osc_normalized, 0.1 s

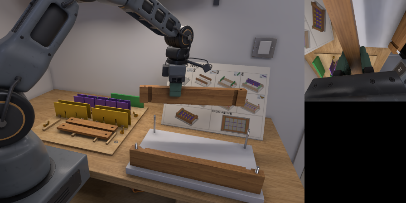R 481 -276 210, 0 1 -100, -97 -24 0, 24. Base. Camera -201 -400 463, 88 27 -39, 30 -96 1

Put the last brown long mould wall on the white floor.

[-0.006, -0.061, -0.053, -0.003, -0.010, -0.111, 1.00, 0.000, 0.000, 0.000]
